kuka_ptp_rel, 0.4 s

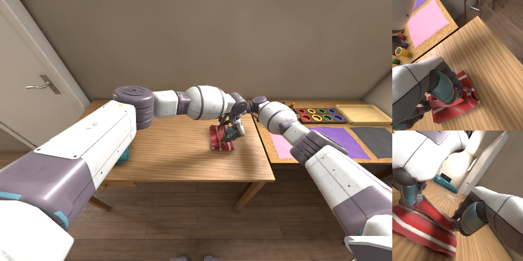R joints 61 27 -57 39 129 -77 -101, 774 -171 866, 0 50 -86, 3 86 50, 0, tips 22 42 152, 31 60 154, 6 59 154. L joints 82 2 -101 69 82 -67 -20, 632 -178 871, 0 50 -87, -3 87 50, 0, tips 21 -44 152, 31 -61 154, 6 -58 153. Torso joints 568. Base. Head 0 49. Camera 107 -1 1545, 66 0 -75, 0 -100 0

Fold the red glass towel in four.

R: PTP_REL {A1 0.15, A2 -0.30, A3 0.05, A4 -0.89, A5 0.02, A6 -0.40, A7 -0.41}
L: PTP_REL {A1 -0.18, A2 -0.35, A3 0.05, A4 -0.63, A5 0.17, A6 -0.15, A7 -0.32}
